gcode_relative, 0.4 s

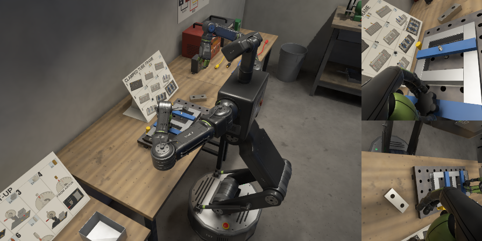R 372 -299 1074, 43 -11 -89, -58 73 -37, 50, tips 15 14 124, 24 79 126, 7 79 126, -10 40 66, -21 39 59. L 353 164 932, 0 0 -100, -57 82 0, 38, tips 18 -18 125, 24 -72 126, 6 -69 125, -10 -40 66, -21 -39 59. Base. Camera -221 1087 1892, 36 -67 -65, -88 -47 1

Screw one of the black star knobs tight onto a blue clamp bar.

T1 G91 G1 X0.2 Y-0.3 Z-0.2
T2 G91 G1 X-3.1 Y-0.4 Z-0.8 A-0.1 B0.1 C-12.0 S17.9
T2 M100 (thumb) 4.0 -33.2 -10.6
T2 M100 (index) -1.7 13.1 -4.8
T2 M100 (middle) -0.2 12.4 -6.3
T2 M100 (ring) 0.1 -0.1 -3.0
T2 M100 (little) -0.4 0.1 -2.0
